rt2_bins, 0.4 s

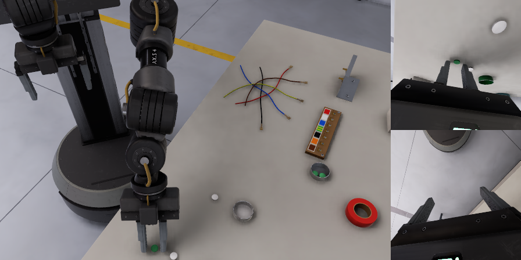R 457 -5 185, 0 0 -100, 0 100 0, 110. L 802 119 21, 48 -13 -87, 26 97 0, 28. Camera 1111 126 716, -63 18 -75, 28 96 -1

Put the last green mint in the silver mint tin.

0 128 128 128 128 128 128 0 128 128 125 128 128 128 189
